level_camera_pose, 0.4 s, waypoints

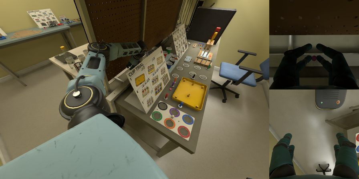R 403 423 -86, 0 100 0, -57 0 82, 112, tips 19 -66 131, 19 66 131, -19 66 131, -19 -66 131. L -34 469 672, -36 90 26, 59 0 81, 10, tips 19 13 131, 19 -13 131, -19 -14 131, -19 14 131. Base. Head 55 48. Camera 566, 0 74 67, 100 0 0
R601606228500600500443500582112t500500500i500500500m500500500r500500500 L492617418464590526559500581010t500500500i500500500m500500500r500500500 B500500500 E500500

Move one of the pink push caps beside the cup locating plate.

L499606420468591526564500577010m500506498r500494497 E499500
